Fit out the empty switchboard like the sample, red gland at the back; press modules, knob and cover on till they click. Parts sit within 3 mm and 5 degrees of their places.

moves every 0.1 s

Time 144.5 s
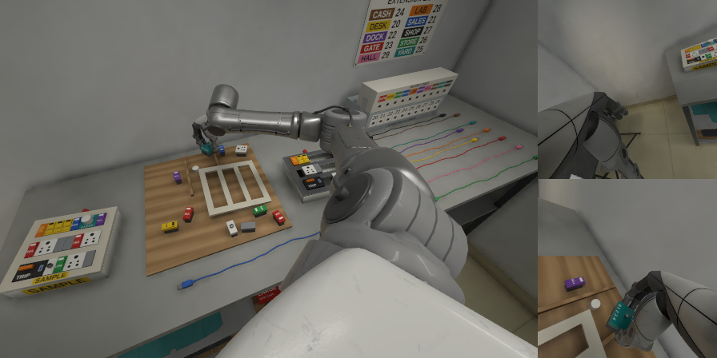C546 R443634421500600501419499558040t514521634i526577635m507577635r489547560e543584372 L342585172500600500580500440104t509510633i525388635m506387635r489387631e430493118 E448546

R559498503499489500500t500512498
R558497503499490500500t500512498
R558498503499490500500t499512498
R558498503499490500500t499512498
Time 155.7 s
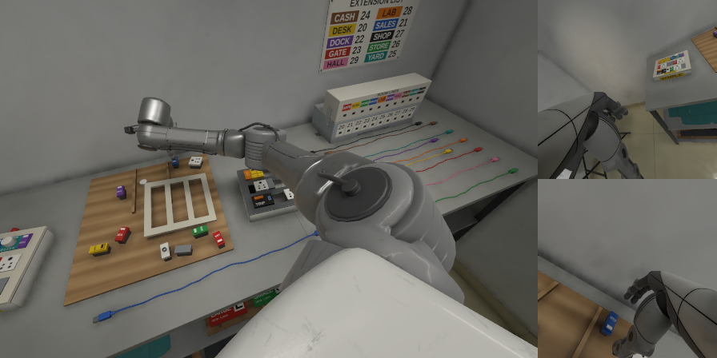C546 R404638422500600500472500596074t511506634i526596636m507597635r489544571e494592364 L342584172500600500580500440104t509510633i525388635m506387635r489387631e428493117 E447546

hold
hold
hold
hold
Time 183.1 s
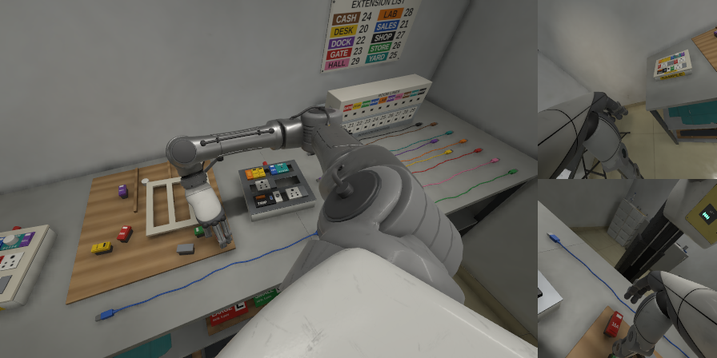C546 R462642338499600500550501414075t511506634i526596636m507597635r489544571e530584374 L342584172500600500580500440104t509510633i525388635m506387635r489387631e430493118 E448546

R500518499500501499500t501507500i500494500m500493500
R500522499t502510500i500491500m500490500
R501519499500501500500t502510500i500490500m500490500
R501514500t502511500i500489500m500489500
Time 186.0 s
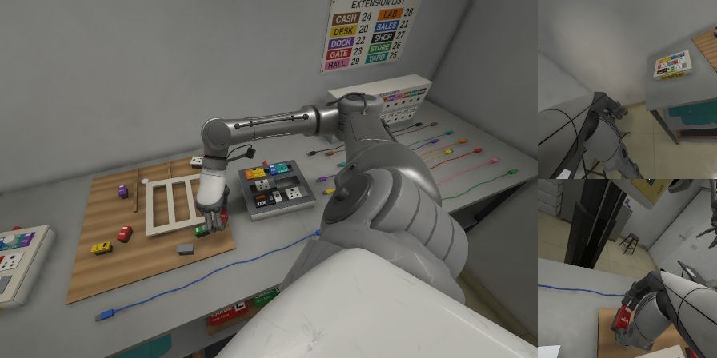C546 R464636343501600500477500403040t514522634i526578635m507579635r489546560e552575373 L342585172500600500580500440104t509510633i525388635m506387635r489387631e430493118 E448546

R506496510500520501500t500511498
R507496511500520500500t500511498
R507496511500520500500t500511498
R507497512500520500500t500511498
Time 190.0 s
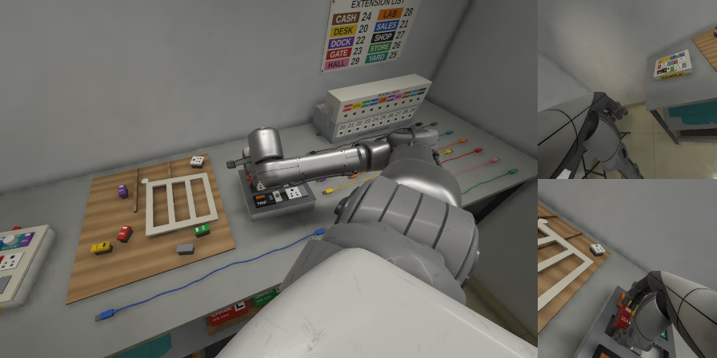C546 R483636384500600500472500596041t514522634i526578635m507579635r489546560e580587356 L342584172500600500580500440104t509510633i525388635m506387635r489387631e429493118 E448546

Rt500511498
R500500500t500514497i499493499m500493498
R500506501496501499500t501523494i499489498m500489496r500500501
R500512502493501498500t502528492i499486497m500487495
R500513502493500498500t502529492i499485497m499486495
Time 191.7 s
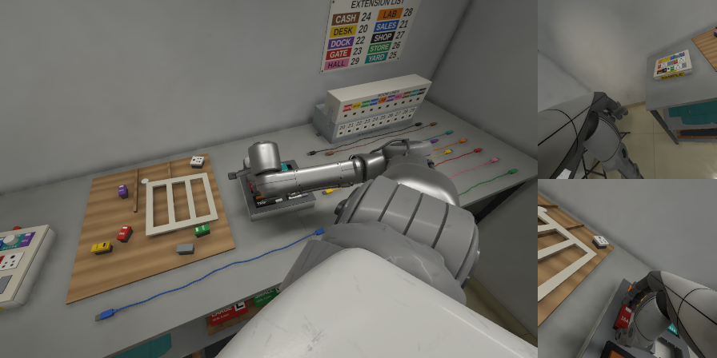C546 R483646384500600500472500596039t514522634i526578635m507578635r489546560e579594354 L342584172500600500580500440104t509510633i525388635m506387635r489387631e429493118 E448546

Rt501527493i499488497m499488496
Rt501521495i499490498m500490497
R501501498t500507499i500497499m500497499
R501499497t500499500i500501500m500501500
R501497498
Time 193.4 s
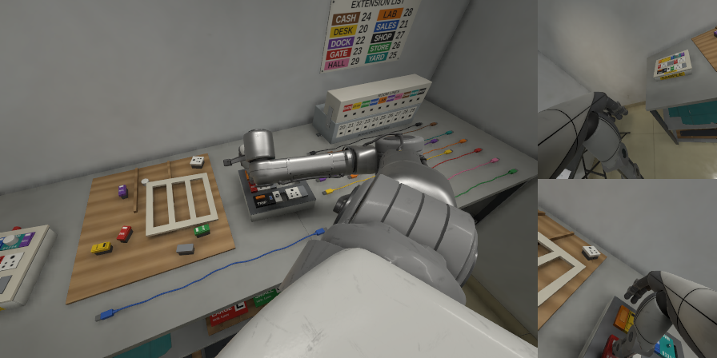C546 R478642396499600505472495596075t511505634i526596635m507597635r489543571e575592357 L342584172500600500580500440104t509510633i525388635m506387635r489387631e429493118 E448546

R502514500
R502517500
R502520500
R502517499
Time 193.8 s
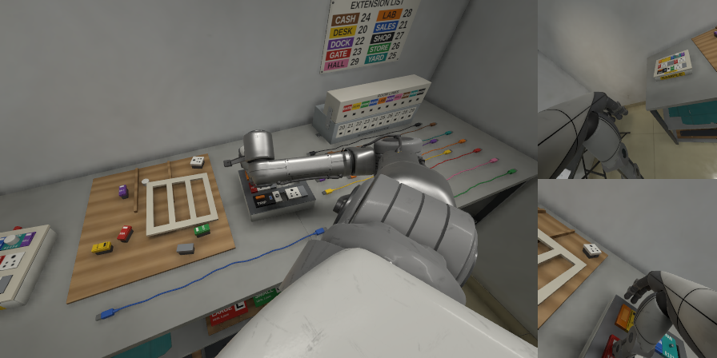C546 R478644397499600504472496596076t511504633i526596635m507597635r489544571e574593358 L342585172500600500580500440104t509510633i525388635m506387635r489387631e429493119 E448546

R502517498t500501501
hold
hold
R502506499t500501501m500499500
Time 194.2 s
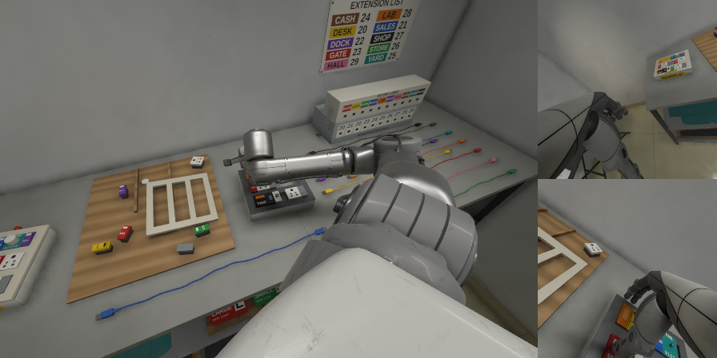C546 R478644397500600502472498596075t511505633i526596635m507597635r489544571e574593358 L342585173500600500580500440104t509510633i525388635m506387635r489387631e429493119 E448546

R502496499503500501500e504497499
R500488498504495501500e507489501
R498482495503490501500t500499500
R495483488501485501500
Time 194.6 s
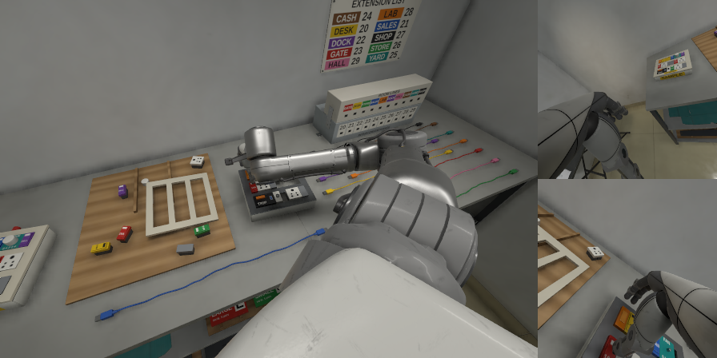C546 R478641395499600504467496594074t511506634i526596635m507596635r489544571e577589357 L342585172500600500580500440104t509510633i525388635m506387635r489387631e429493118 E448546

R490487481500482501500
R485490474500480500500
R480492468500480500500
R476494462499480500500
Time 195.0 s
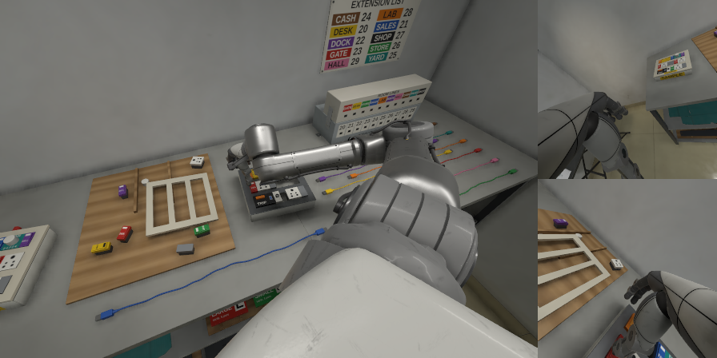C546 R472636385498600504442496581074t511506634i526596635m507596635r489544571e577584359 L342585172500600500580500440104t509510633i525388635m506387635r489387631e429493118 E447546

R474496457499480500500
R473496455499480500500e482508507
R471497453499480500500e477510508
R470499452498480500500
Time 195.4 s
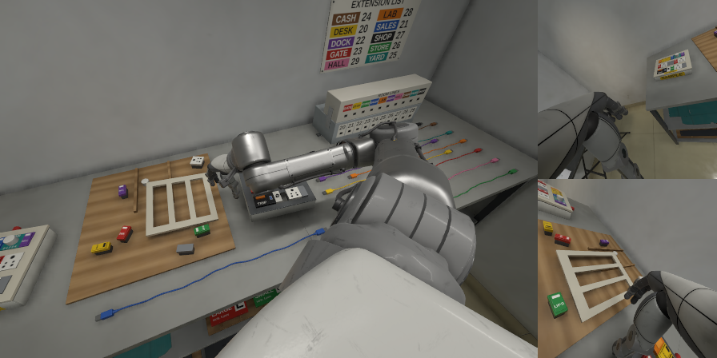C546 R461635367498600503421497562074t511506634i526596635m507596635r489544571e570588362 L342585172500600500580500440104t509510633i525388635m506387635r489387631e429493118 E448546

R470500451498480500500
R470502452499480500500
R471503454499481500500
R473505456499480499500
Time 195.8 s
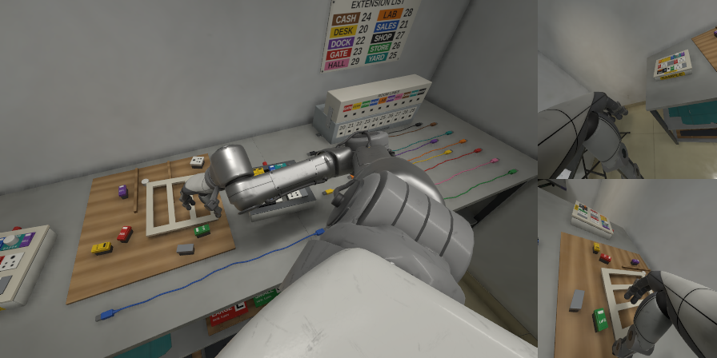C546 R448636348498600501407498537074t511506634i526596635m507596635r489544571e557596364 L342585172500600500580500440104t509510633i525388635m506387635r489387631e429493118 E448546

R476506460499480499500
R480507466499480500500
R483509472499481500500
R488509480499482500500
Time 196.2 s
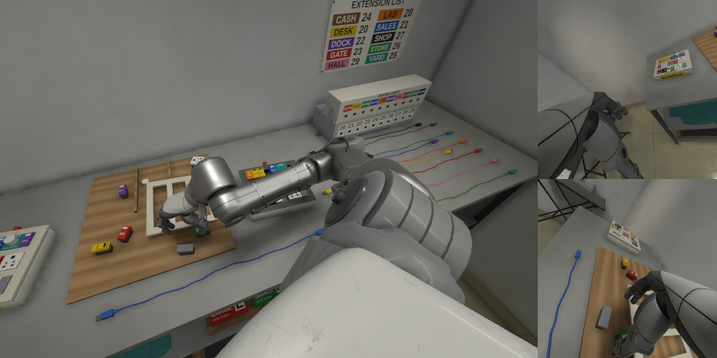C546 R440639333500600501401499510074t511506634i526596635m507596635r489544571e546600365 L342585172500600500580500440104t509510633i525388635m506387635r489387631e430493118 E448546

R493509487499484500500
R498507494499488500500
R500505498500493500500
R501502500500497500500
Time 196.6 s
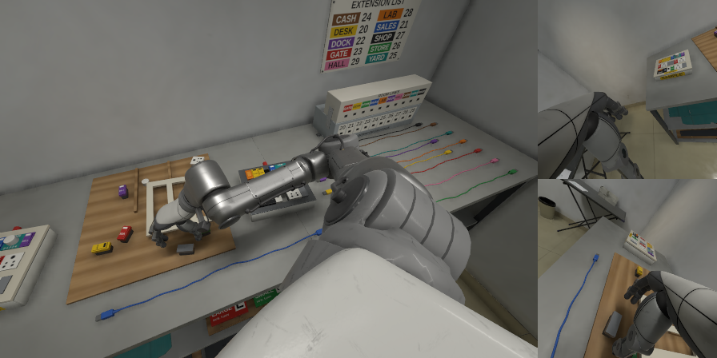C546 R437642329500600500400500492074t511506634i526596635m507596635r489544571e544599366 L342585172500600500580500440104t509510633i525388635m506387635r489387631e430493118 E448546

R501500500
hold
hold
R501508499t500502500i500496500m500496500
R502517499500499500500t501505500i500493500m500493500
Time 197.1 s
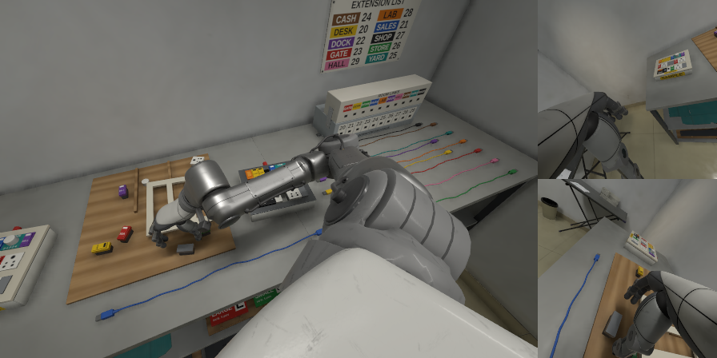C546 R437643329500600500400500492073t511506634i526596635m507595635r489544571e544599366 L342585172500600500580500440104t509510633i525388635m506387635r489387631e430493118 E448546

R502522499t501508500i500490500m500490500
R502519500t502510500i500490500m500490500
R501513500t502510500i500489500m500490500
R501508500t502510500i500495500m500495500
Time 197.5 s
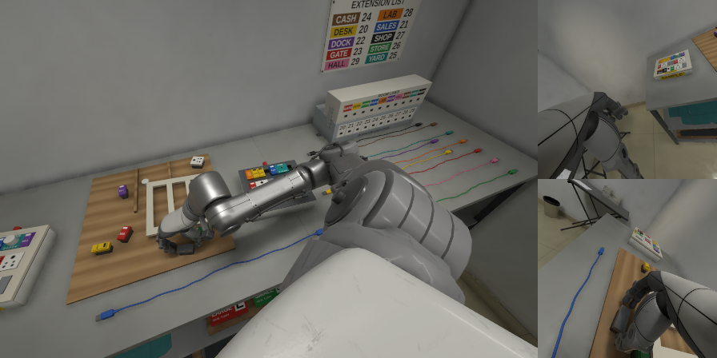C546 R437651329500600500400500491049t513517634i526583635m507582635r489544571e545603363 L342585172500600500580500440104t509510633i525388635m506387635r489387631e430493118 E448546

Rt501508500i500495500m500495500
R501501500t500503500i500496500m500496500
Rt500501499i500498499m500498499
Rt500506499i499497500m500497499r500500498
R502500500t501511498i499496499m500496498r500500497
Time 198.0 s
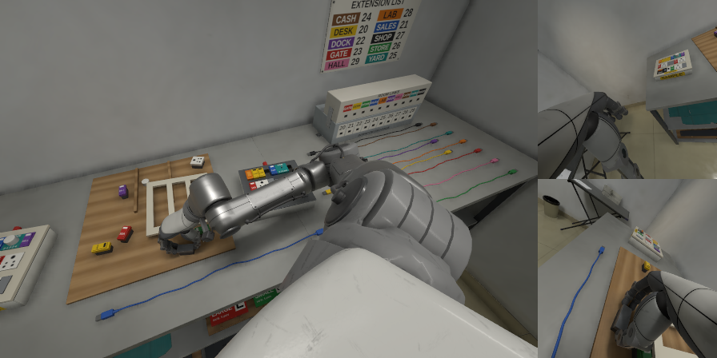C546 R437652329500600500400500491042t514521634i526579635m507579635r489544571e545604363 L342585172500600500580500440104t509510633i525388635m506387635r489387631e430493118 E448546

Rt500511498m500496499r500500497
Rt501511498i500494499m500494499r500500497
Rt500511498r500500497
R501498500t500510498r500500497
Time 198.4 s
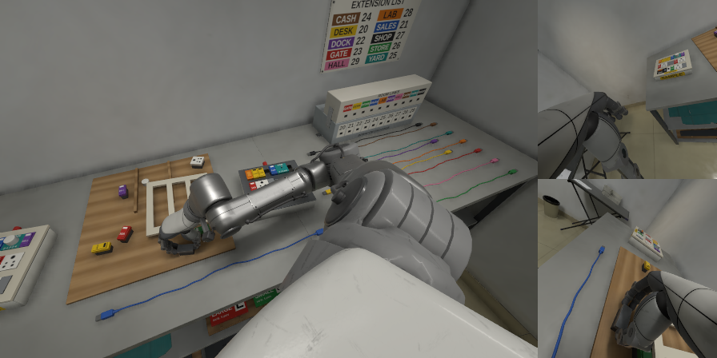C546 R438652329500600500400500491040t514522634i526579635m507579635r489544567e545604363 L342585172500600500580500440104t509510633i525388635m506387635r489387631e430493118 E448546

R501490500t500511498r500500497
R501479500t500511498r500501497
R501471500500497500500t500511498r500501497
R502470501499493500500t500511498
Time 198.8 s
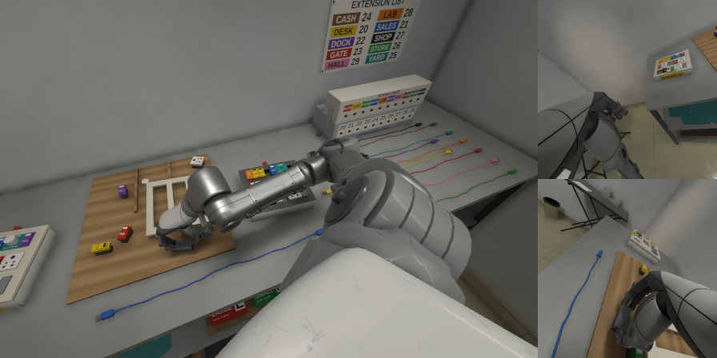C546 R438645329500600500401500489040t514522634i526578635m507579635r489544563e544600365 L342585172500600500580500440104t509510633i525388635m506387635r489387631e430493118 E448546

R506476504499488500500t500511498r500501498
R510483508500483500500t500511498
R515488513500481500500t500511498r500501499
R520490517499480500500t500511498r499501499
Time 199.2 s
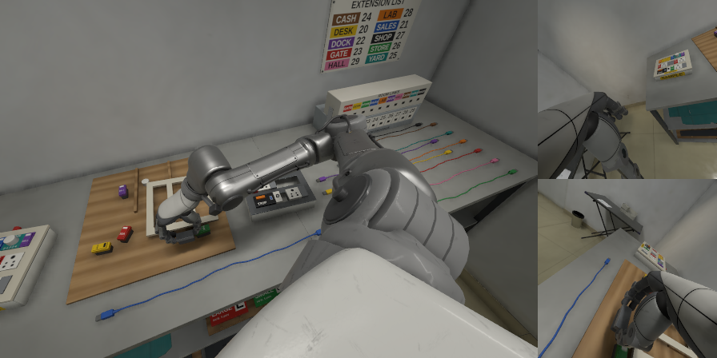C546 R441638332500600501405500468040t514522634i526578635m507579635r489546561e547585371 L342585172500600500580500440104t509510633i525388635m506387635r489387631e430493118 E448546

R525492521499480500500t500511498
R528492525500480500500t500511498
R532493528500480500500t500511498
R535494530500480500500t500511498
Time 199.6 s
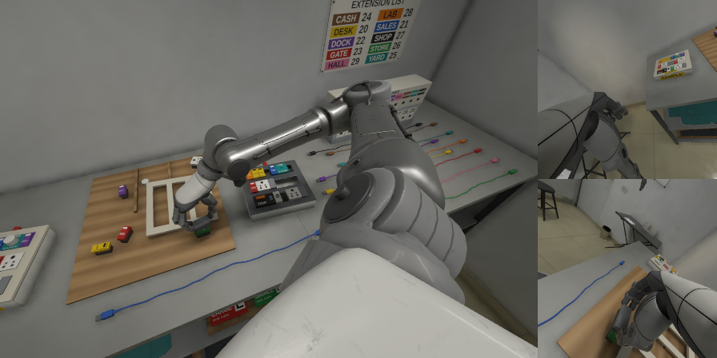C546 R452635342500600501418500443040t514522634i526578635m507579635r488546560e555566374 L342585172500600500580500440104t509510633i525388635m506387635r489387631e430493118 E448546

R537495532499480500500t500511498m499494498
R538496534499480499500t500511498
R539496535500480499500t501511498
R541497535500480499500t501511498
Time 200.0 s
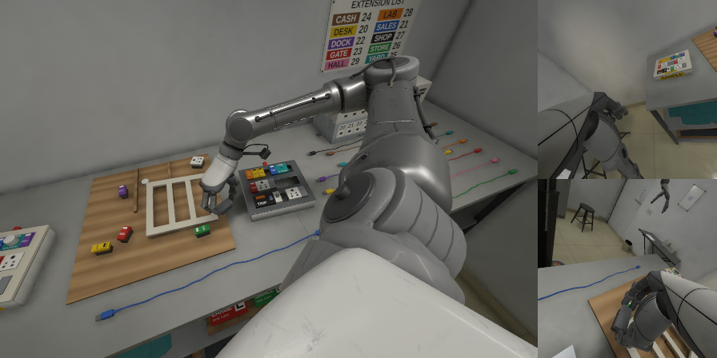C546 R466633355499600500437500423040t514522634i526578635m507578635r488546560e562555372 L342585172500600500580500440104t509510633i525388635m506387635r489387631e429493118 E448546

R541498535500480499500t500511498
R541500535500479499500t500511498
R540501535500479499500t500511498
R539501533500480499500t500511498
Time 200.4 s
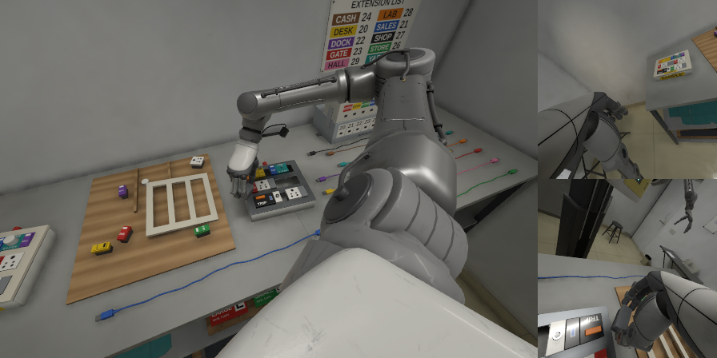C546 R482633370499600500461500408040t514521634i526578635m506578635r488546560e566551370 L342585172500600500580500440104t509510633i525388635m506387635r489387631e429493118 E448546

R537502531500480498500t500511498e497498501
R535503529500480498500t500511498e496502502
R532503527500480499500t500511499e496506502
R529504524500480499500t500511499e495507502
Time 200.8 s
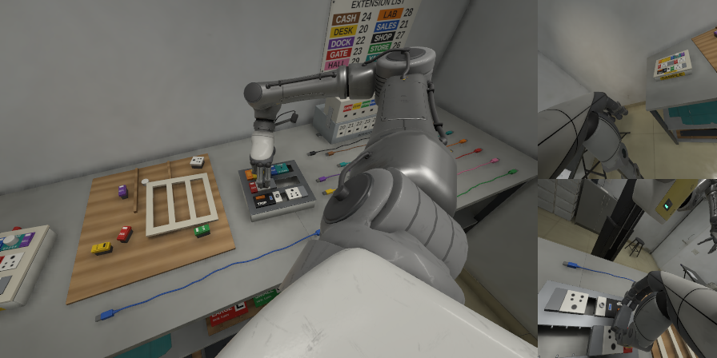C546 R496633382499600499488499401041t514521634i526578635m506578635r488546560e566551370 L342585172500600500580500440104t509510633i525388635m506387635r489387631e429493118 E448546

R524505520501479499500t500511498
R520506516501480499500t500512498
R515506512501482498500t500512498
R510505507501484498500t500511498
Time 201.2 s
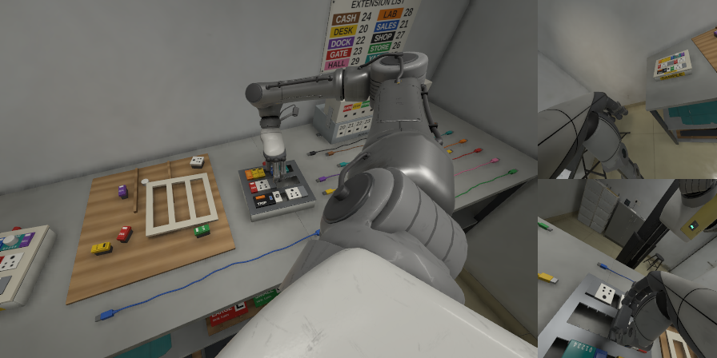C546 R504636389499600499515500401040t514521634i526578635m506578635r488546560e564554371 L342585172500600500580500440104t509510633i525388635m506387635r489387631e429493118 E448546

R505504503501488499500t500511498
R502502501500492500500t500511498
R501501500500496500500t500511498
R501500499t500511498
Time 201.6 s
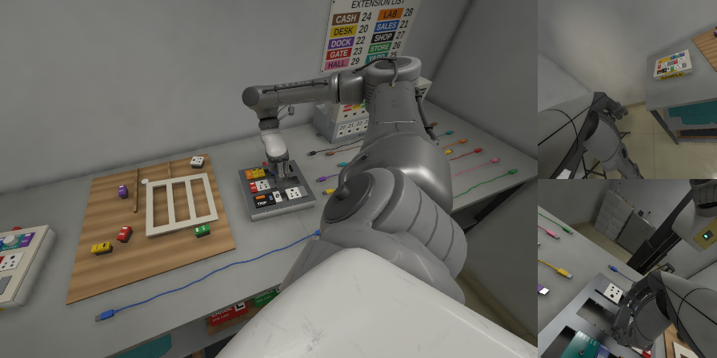C546 R505637390499600499528500404040t514521634i526578635m506578635r488546560e562556372 L342585172500600500580500440104t509510633i525388635m506387635r489387631e429493118 E448546

Rt500512498
Rt500512498
Rt500511498
Rt500511498
Rt500511498m500495499
R500499498t500511498
Rt500511498
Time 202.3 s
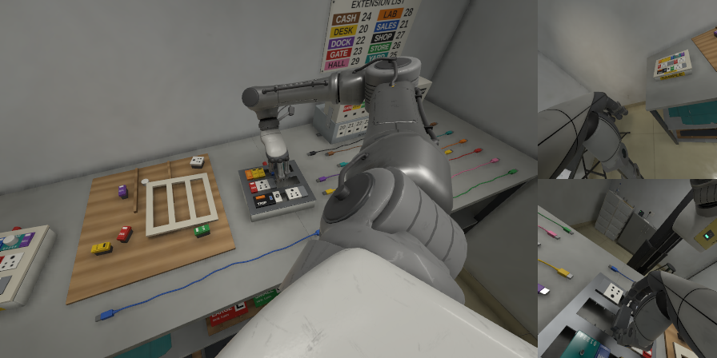C546 R505637390500600500528500404040t514521634i526578635m507578635r488546560e562556372 L342585172500600500580500440104t509510633i525388635m506387635r489387631e429493118 E448546

Rt500511498
Rt500511498
Rt500511498i499494499
R501502499502500500500t501519496i499491498m500491497r501500501
R501508497506499501500t502528493i498486497m500486496
R502512496508499502500t502528493
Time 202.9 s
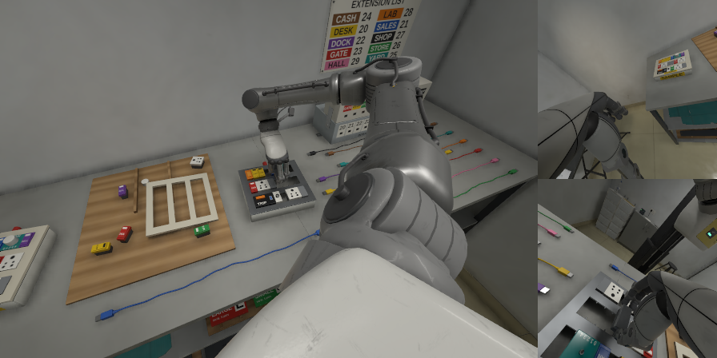C546 R505638390500600501528501404040t514522634i526578635m507578635r489546560e563556372 L342585172500600500580500440104t509510633i525388635m506387635r489387631e429493118 E448546

R502511496508500502500t502529492i498485497m499485496
R502508497t502528493m499486496r500500499
R501506498502500501500t501526493i499487497m499487496
R500505499t501523494i499489497m500489496
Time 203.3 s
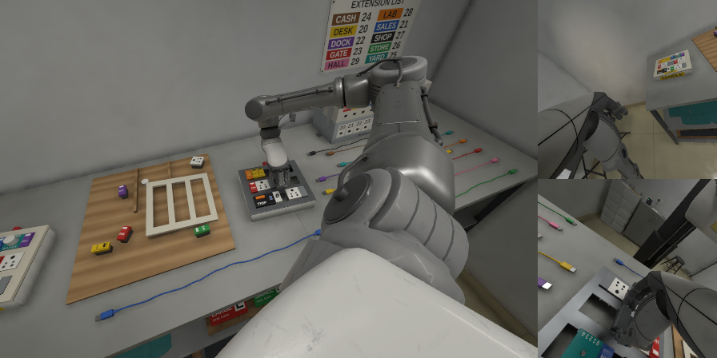C546 R505643389497599510528511405039t514522634i525577635m507577635r489546560e565555371 L342585172500600500580500440104t509510633i525388635m506387635r489387631e429493118 E448546

R501504498t501520496i499490498m500491497
R501504499498500499500t500518496i499491498
R501505501495500498500t500517497i499492499m499492498
R500506502493500498500t500517497
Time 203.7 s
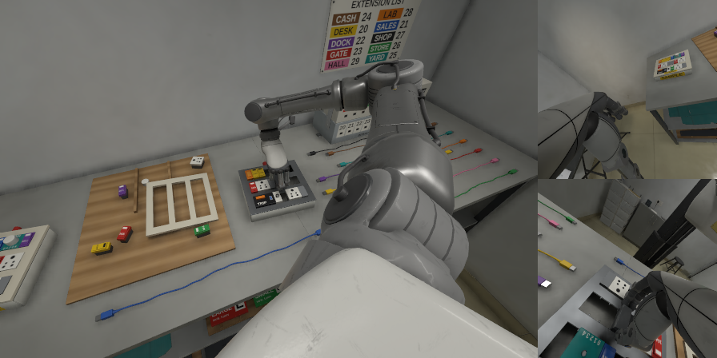C546 R505644389498600507528508404040t514521634i526577635m507577635r489546560e564558371 L342585172500600500580500440104t509510633i525388635m506387635r489387631e429493118 E448546

R500508502493500498500t500517497
R500508501495500499500t500517496
Rt500518496
R501503500t500519496m500492498
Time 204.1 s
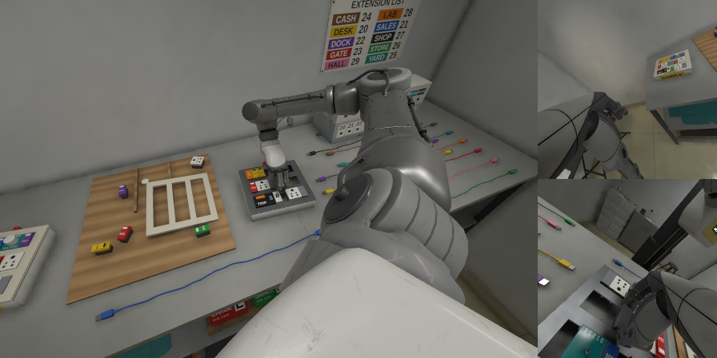C546 R505646390500600500528500404040t514521634i525577636m507577635r489546560e561561372 L342585172500600500580500440104t509510633i525388635m506387635r489387631e429493118 E448546

Rt501522495i499490497m500490497
Rt501524494i499489497m500489496
R501501501t500512498i500494499m500495499
R501499502t500499500i500500501m499500500
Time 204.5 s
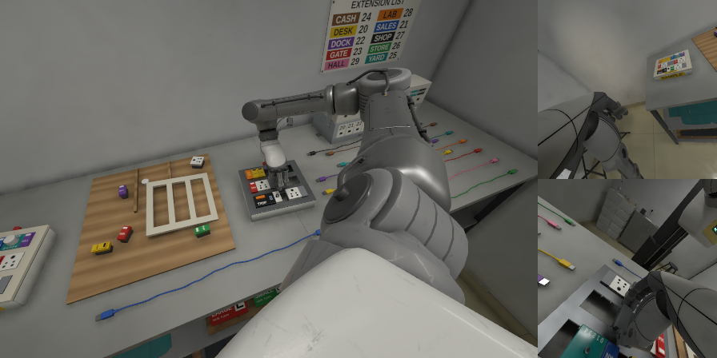C546 R505646390500600500528500404039t514521634i526577635m507577635r489546560e561561373 L342585172500600500580500440104t509510633i525388635m506387635r489387631e429493118 E448546

R501498502i500501500m500501500
R501497502t500499500
R501492501t500499500i499500500m500500499
R500483500500500499500t500499500i500501500m500501500
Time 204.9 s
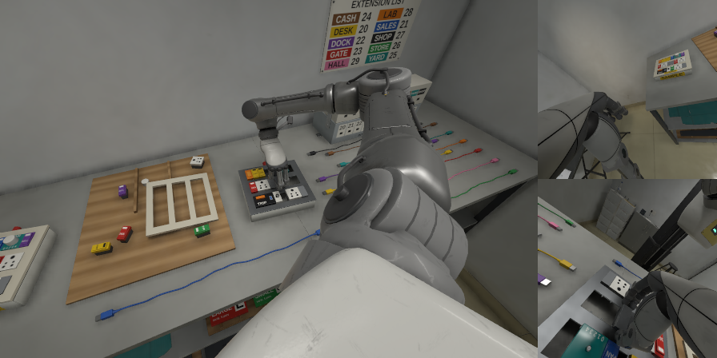C546 R505646390500600500528500404043t514520634i526580635m507580635r489546560e561561372 L342585172500600500580500440104t509510633i525388635m506387635r489387631e429493118 E448546

R503481494499500499500t499495500i500504500m500504500r500500501
R507487483497500499500t499492500i500509500m500509500r500498505
R511495475497500499500t498490500i500511500m500511500r500497507
R511499474497500499500t498490500i500511500m500511500r500497507
